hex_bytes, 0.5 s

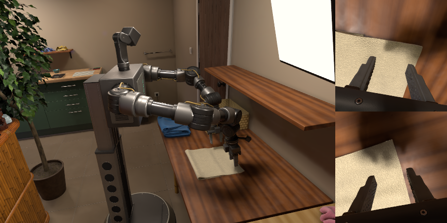R 316 745 989, 13 99 2, 13 0 -99, 52. L 267 749 1213, 7 100 -2, 99 -6 15, 52. Base. Camera 822, -2 40 92, 100 6 0

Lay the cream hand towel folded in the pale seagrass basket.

74680E80079378DC3E86180B74B8008538217FC85D800800800
